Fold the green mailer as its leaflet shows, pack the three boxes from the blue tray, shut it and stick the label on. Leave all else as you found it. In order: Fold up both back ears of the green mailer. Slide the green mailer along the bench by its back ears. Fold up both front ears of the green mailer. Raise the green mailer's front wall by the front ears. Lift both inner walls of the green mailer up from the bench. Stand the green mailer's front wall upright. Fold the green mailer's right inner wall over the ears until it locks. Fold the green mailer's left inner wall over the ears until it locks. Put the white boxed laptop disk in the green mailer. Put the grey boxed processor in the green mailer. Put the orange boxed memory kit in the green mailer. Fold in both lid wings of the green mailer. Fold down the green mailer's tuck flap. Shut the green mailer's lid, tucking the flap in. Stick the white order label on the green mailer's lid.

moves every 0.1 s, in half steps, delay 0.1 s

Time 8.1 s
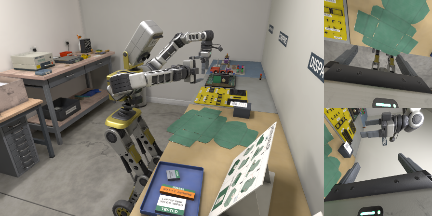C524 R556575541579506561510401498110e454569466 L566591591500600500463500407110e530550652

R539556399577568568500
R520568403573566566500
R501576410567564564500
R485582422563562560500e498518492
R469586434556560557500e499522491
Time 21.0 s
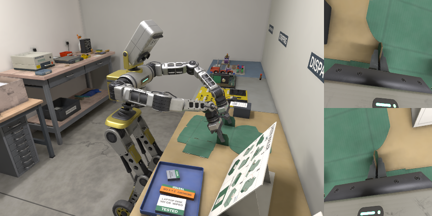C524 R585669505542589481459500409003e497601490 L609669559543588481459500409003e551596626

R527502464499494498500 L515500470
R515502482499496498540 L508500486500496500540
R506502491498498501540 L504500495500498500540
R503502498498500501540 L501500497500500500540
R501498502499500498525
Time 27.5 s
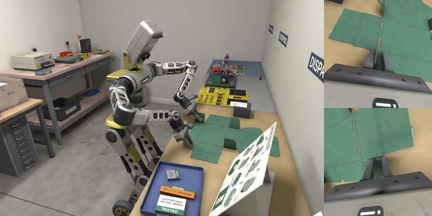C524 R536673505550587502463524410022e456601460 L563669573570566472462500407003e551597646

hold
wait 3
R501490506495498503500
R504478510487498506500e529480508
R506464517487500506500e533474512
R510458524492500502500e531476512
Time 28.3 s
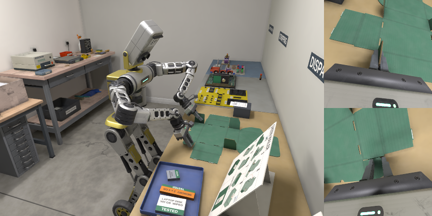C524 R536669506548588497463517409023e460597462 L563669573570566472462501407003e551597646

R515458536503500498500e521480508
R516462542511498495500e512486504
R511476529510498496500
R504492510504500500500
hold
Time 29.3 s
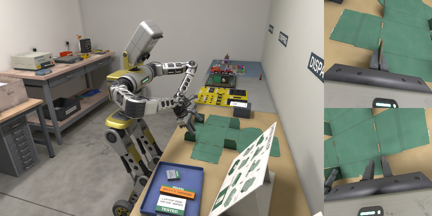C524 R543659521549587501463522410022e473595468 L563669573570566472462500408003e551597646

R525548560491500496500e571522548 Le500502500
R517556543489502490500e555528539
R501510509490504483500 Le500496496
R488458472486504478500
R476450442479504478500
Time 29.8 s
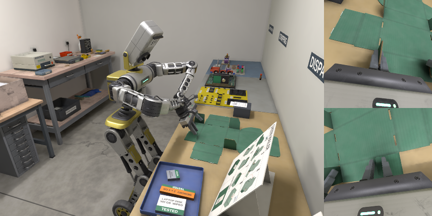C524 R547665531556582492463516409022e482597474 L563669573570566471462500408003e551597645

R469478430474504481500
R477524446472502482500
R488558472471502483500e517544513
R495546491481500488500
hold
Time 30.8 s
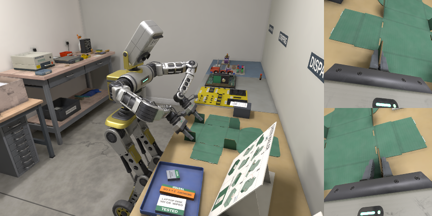C524 R541669518570566472463500407005e480603472 L563669573570566471462500408003e551597645

R500500500
hold
hold
R500498500507500515500 L501498502506498513500
R500496500512500530500 L501496502512498528500
R497496499514500534500 L499496503514500534500
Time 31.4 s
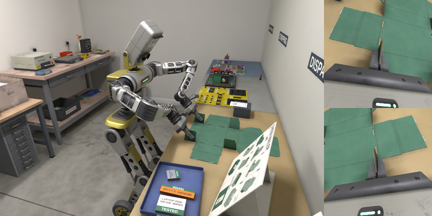C524 R541668518563574475463500407003e479600471 L563668573562574475462500407003e551594646

R494496501514500534500e497466499 L498496504514500534500e496484509
R491496501513500537500 L493496504515500533500e496468498
R492498502513500537500 L493498504516498535500e497466488
R491500501515500536500 L493500504516498535500e498478489
R492498502515500536500 L493500504514500534500e499486491
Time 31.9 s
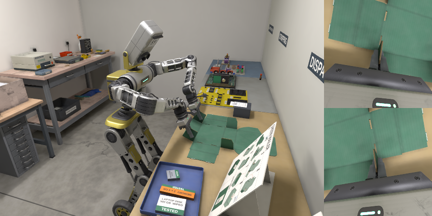C524 R539667519536592486462500407003e479594472 L561667573536592485462500407003e550586647

R492500502513500537500 L493500504514500534500
R494500501513500537500 L493500504516500535500
R491502501513500537500 L493502504516500535500
R491502501515500536500 L493502504515500533500
R492502502515500536500 L493504504514500534500
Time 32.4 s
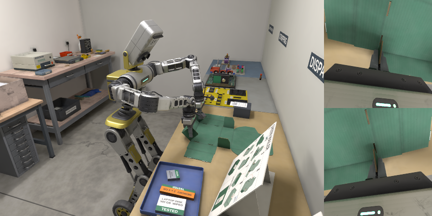C524 R538667520505600498462500407003e483594474 L560667574505600498462500407003e550587643

R492504502513500537500 L493504504514500534500
R492504502513500537500 L493504504515500533500
R491504501512500535500e527514526 L492504502515500533500
R489504502512500535500e529512529 L492506502514500534500
R490504504514500534500 L491506505514500534500
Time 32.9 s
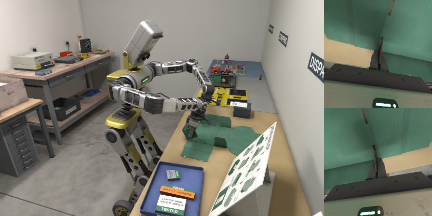C524 R536668520473596511463500407003e489598480 L558668575473596510463500407003e551594635

R492506502514500534500 L491506505515500533500
R492506502514500534500 L490508504515500533500
R489506502512498535500 L490508504514500534500
R490506504512498535500 L491508505514500534500
R494506501512500535500 L495508503515500533500
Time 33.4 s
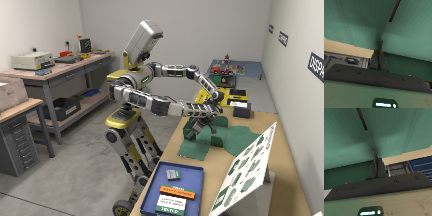C524 R533669521445580522463500407003e497606490 L555669576445580522463500407003e550603623

R499506498512502530500 L498508501513500529500
R505504497501504506500 L504506500503496505500e495502484
R509500495492506479500 L509502499492492479500
R510494494487510468500 L513496499486490466500
R512494493488510465500e467464445 L515494498485492464500
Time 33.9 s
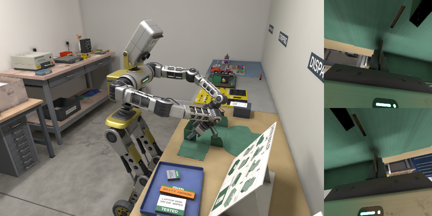C524 R534670521447581524458500409003e496606489 L556670576445581519467499406003e551602623

R512492493488508465500e463462450 L514494496485492464500
R512492493488508465540e464466456 L512494497484492465540
R512494493491508466540 L512494497483490468540
R511496491492506467540 L515494498483492468538
R520492483495496468522 L527492498482506474500
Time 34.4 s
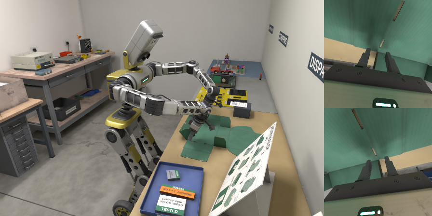C524 R538668518478596518453506412047e487598478 L560668575472596502474494404061e551593638

R533488473498484471500 L543490497482518478500
R550490463497486472500 L563490492483514475500
R563492457491494470462 L575490489485506472462
R557492451487500468500 L573492497486500469500e498490515
R538494444486502466500e472488477 L567494513486496466500e494484532
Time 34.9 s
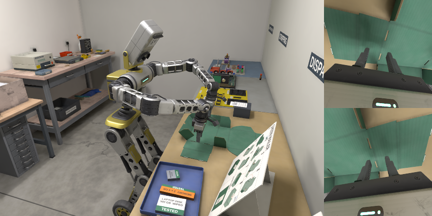C524 R551666508505599511463512408022e483597474 L577666573497599488463488408023e551591644

R502498433486504466500e445488461 L549498545486496466500
R471502426486504466500e413492445 L530500573486496466500
R454502425486504466500e396500444 L518502587486496466500
R449502424486504466500e395506454 L515502589486496466500
R446504423487506468500e391510463 L514502592487494468500
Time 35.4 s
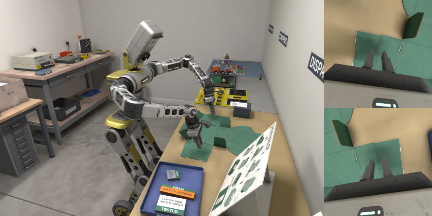C524 R544666488537593497463512408022e460596462 L585666592529593476463488408023e544590668

R450502430488504470500 L513502586488494470500
R469500458493502481500 L509502553493498481500
R489500486 L504502518
hold
hold
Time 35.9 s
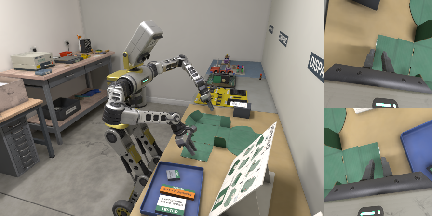C524 R537666479550586491463512408022e445598458 L587666604542586471463488408023e536593681

R491520505 L488518503
R484538508 L480538505
R485540507 L486540504
R496530505 L495530499
R505518511 L495518489
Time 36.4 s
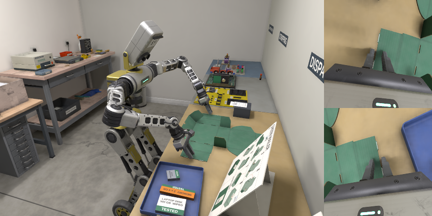C524 R534673480550586491463512408022e445601458 L584674604542586472463488408023e536596681

R508506516 L494506483
R507498515 L495498484
R505490509 L496490490
R505474509 L496474490e501484497
R505458511 L494458487
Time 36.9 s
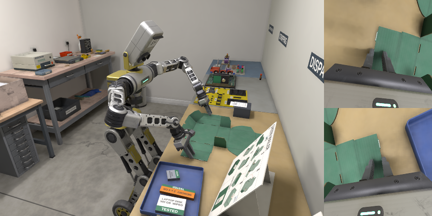C524 R535672482549586490462511408023e447600458 L584672603543586473464489408024e537595679

R508448521505498497500 L492448479494502501500
R508452525509498495500 L490450476490502504500
R501484506511498495500 L499484494489502505500
R493522481511500495500 L507522519489500505500
R492530475511500495500 L510530524489500505500
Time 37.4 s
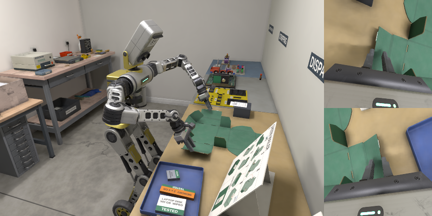C524 R535666483552585496463518409022e443599458 L583666602540585467464482409023e535594682

R492516479510500496500 L510516520490500504500
L505506511
R498502497502500499500
hold
hold
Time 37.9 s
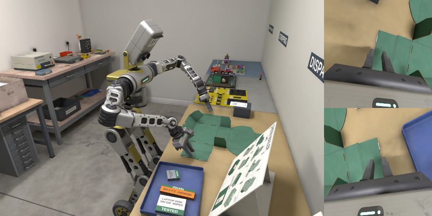C524 R534668480553585500464523410022e440600458 L585668605539585464464478409023e533595685

R501524502489500505500 L498526497510500496500
R501544506479500508500 L497546495518500491500
R506536513485500507500 L495536489515500493500
R505512516 L493510485
R505504511 L494506487
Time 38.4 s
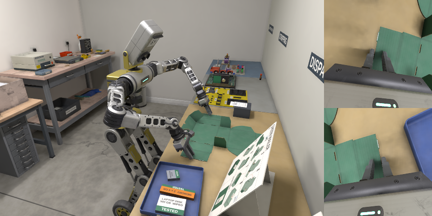C524 R535674482550586490463511408023e446601458 L584674603543586472463489408024e537597680

R502504508
hold
hold
R503500505e504492500 L496500493
R504496507 L498496492e500490500
R504488507 L499490494
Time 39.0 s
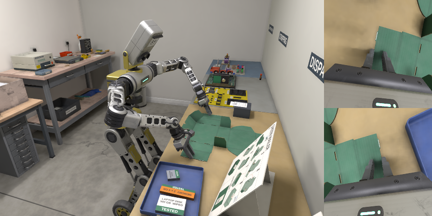C524 R535674482549586490462511408023e447600458 L584674603543586473464489407024e537596679

R502482508 L498482492
R504476510 L495478491
R504474510 L495474491
R504482510 L496482490
L498492492
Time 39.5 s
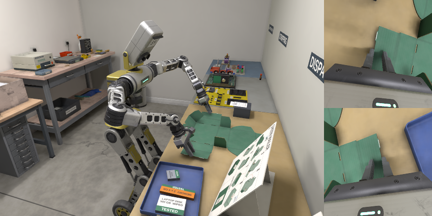C524 R535669483549586490462511408023e447599458 L583669602543586473464489408024e537594680

hold
hold
R505486511503498498500 L495486489
R506476517 L492476484497502502500
R508470521507498496500 L489470478492502502500
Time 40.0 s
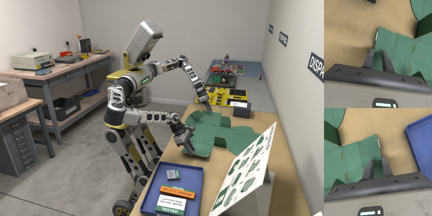C524 R536666483550586490462511408023e446598458 L583667602543586473464489407024e536593680

R510472524510498496500 L490472476490502504500
R507482519 L491482482
hold
hold
R496518490508498498500 L502516511493502504500
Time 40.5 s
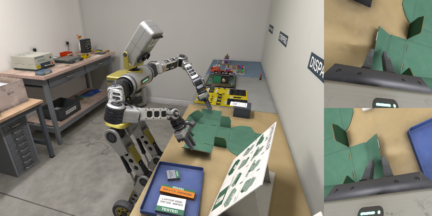C524 R537662486551586492463514408023e446597458 L582662599542586470464486408024e536592680

R489536474511498495500 L509534527489502505500
R488548472515500493500 L511548529485500507500
R491546482515500493500 L508548521485500507500e489516513
R496530490510500496500 L504532510490500504500e495506508
R500510496
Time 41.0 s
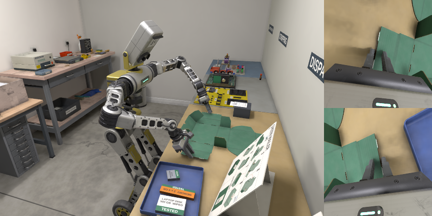C524 R534673480554584502464525410022e441601458 L584673605538584461464475410023e533597684

hold
hold
R505500509 L498500492
R508498516497500502500 L494498483503500498500
R507488515490500504500 L494488483510500496500
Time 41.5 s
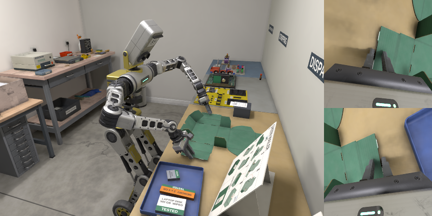C524 R535673482554584501464524410022e442601458 L584673603539584462464476410023e534597683

R506474513484500505500 L496474486513500494500
R508462521487498506500 L492462479513500494500
R512456528494498501500 L488456472
R516456537503500493500 L484456463495502499500
R515464544511500487500 L483464457484500496500
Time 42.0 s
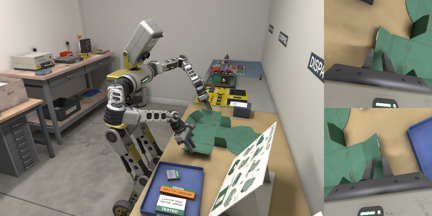C524 R537663486553585493463515409023e446598458 L582663599543585469464485408024e536593680

R514484543507500481500 L482484459480498491500
R513502537500502481500e510508501 L484502465486498485500e506510491
R510524531486502485500 L485522472499498479500
R506540529474502488500 L485536476509498473500
R499536522468502489500 L486536485516498469500
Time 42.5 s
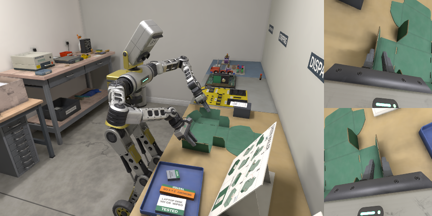C524 R541663494565575485463513408023e452601459 L579664591557575466463487408024e540596676

R489528516469502491500 L482526494517498471500
R491520508480502494500 L487522498512500481500
R499504505492500495500 L493510497
hold
hold
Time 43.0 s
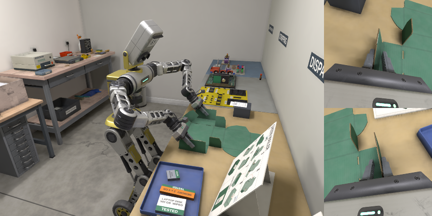C524 R539667496568568473463500407023e456605461 L576667590568568473462500407023e543600671

hold
R500500500500500500477 L500500500500498500477
hold
L500500500500500500500
L500502500
hold
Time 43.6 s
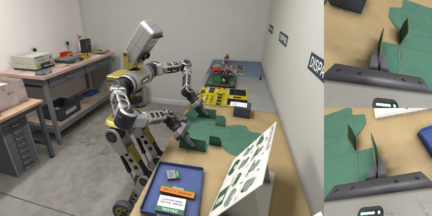C524 R539667497568569474464500407003e456605461 L576667590568568473464500407003e543600670

hold
R501496497499502503500 L500496500501502502500
R502472499504502514500 L499472498506502513500
R504446502509504527500e515448502 L499444494511502526500e500442493
R506434510513504532500e526438508 L494432487514502531500e504430484
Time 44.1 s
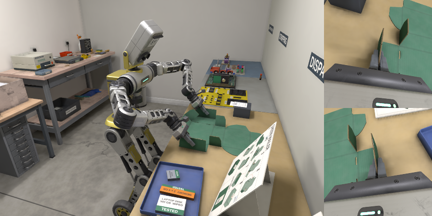C524 R539663497563574476464500407003e457600461 L576663589563573475464500407003e543594670

R510432520513502532500 L490434480514502534500
R515440528514502534500 L487442468512502535500
R522448536514502534500 L489450460512502535500
R527458540514502534500 L490460452512502535500
R530470545515502536500 L489470448510502536500
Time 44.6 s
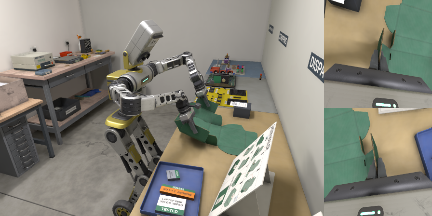C524 R543647503538591485464499407003e469588466 L575647583539591487464501407003e546582658

R531482547515504536500 L487482445510502536500
R528494546515504536500 L487492445510504536500
R520504532514502534500 L488502461510504536500
R509512515515504533500 L493508481509500537500
R498518497522512531500 L499512503502492538500
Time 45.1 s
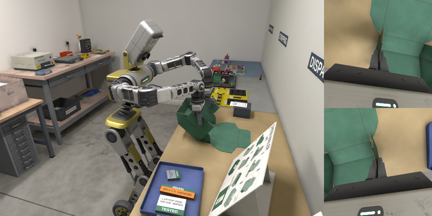C524 R549643512508600497464500407003e484587477 L573644571509600498464502407003e550582640

R490522483528520530500 L504516518497484542500e505526497
R484524474529526529500 L506520529496478543500
R482526474527528528500e501522497 L503522531496476543500
R481528476525528529500 L498526532497476542500
R478530479523530530500 L496528533499474540500
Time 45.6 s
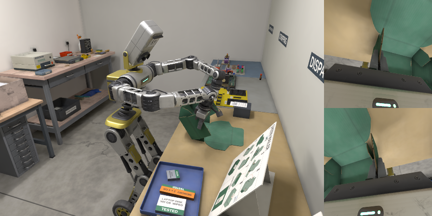C524 R546648507484596524446512417003e485594476 L574648577473596495483490402003e551590641

R473532479520530530500 L492530533501472539500
R471532480519530531500 L490530534502472538500
R475532482515530533500 L494530532505472539500
R480534482514530534500 L498530527509472537500
R492534484513524532500 L505528516509478534500
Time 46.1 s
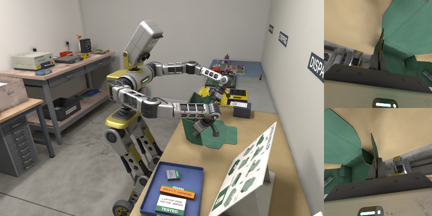C524 R539655502468581549423508436003e485603477 L573656586444582487512493401003e551600641

R502530487509516530500 L511524507510486531500
R501516495501506513500 L504510502504494514500
R494500501493498493500 L493494504496502493500
R486486504484496474500 L485480507489506474500e498458581
R482478504482496467500 L483472506485506464500
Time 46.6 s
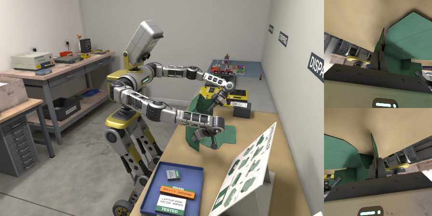C524 R538658500465575556418504443003e484605476 L573658588437576485520498402003e551601642

R486476504480496460500 L487470506483504461500
R498474501477494455500e432466455 L500470500482506455500
R511474495475494452500e442464467 L511472495480508451500
R516478492475496452500e446478472 L516476492480508451500
R518484491474496453500e449488477 L516480492481506450500
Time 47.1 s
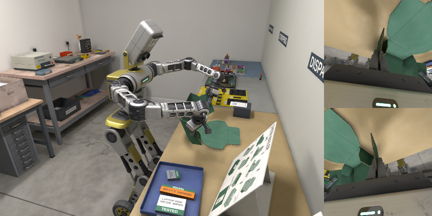C524 R537651500498592539428525436003e466597464 L573651589474593475509476403003e546592663

R520488490473496451500e451490481 L516486492481506450500
R518496491473498451500e446496481 L517494494483506449500
R520498490473500451500 L517498494483506449500
R518506491473500451500 L515504493485506448500
R520512490473500451500 L516512495485504448500
